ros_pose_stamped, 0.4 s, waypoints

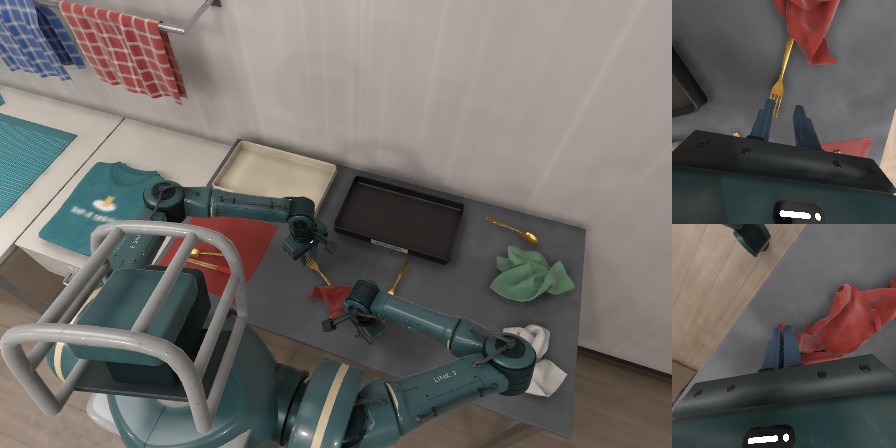R 318 -191 50, 1 -1 -100, 58 82 0, 3. L 465 11 71, 0 0 -100, -87 49 0, 28. Base. Camera -62 -287 1122, 52 21 -83, 34 -94 -3
right_pose: {position: {x: 0.3184, y: -0.1911, z: 0.0505}, orientation: {x: 0.303, y: 0.953, z: -0.003, w: 0.005}}
right_gripper: {position: 0.0026}
left_pose: {position: {x: 0.4646, y: 0.0112, z: 0.0709}, orientation: {x: -0.507, y: 0.862, z: 0.000, w: 0.002}}
left_gripper: {position: 0.0281}
base: {forward: 0.0000, left: 0.0000, turn_left: 0.000}

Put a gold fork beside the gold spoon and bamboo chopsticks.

right_pose: {position: {x: 0.3184, y: -0.1911, z: 0.0504}, orientation: {x: 0.297, y: 0.955, z: -0.004, w: 0.001}}
right_gripper: {position: 0.0000}
left_pose: {position: {x: 0.4583, y: -0.0225, z: 0.0416}, orientation: {x: -0.508, y: 0.861, z: -0.001, w: 0.002}}
base: {forward: -0.0006, left: 0.0003, turn_left: 0.000}
